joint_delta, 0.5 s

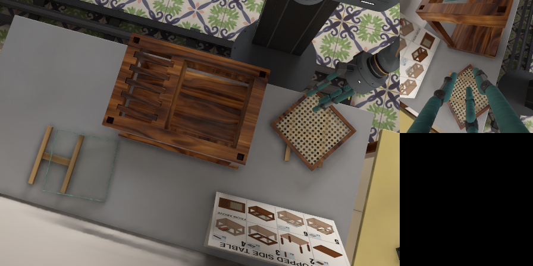R joints 25 -102 59 122 -65 40 -26, 378 91 231, 38 -44 -81, -56 -81 18, 44. Torso joints 931. Base. Camera 735 -178 1350, -15 -4 -99, -27 96 0

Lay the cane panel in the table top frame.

R357516638359520448431500 T497 B500500500
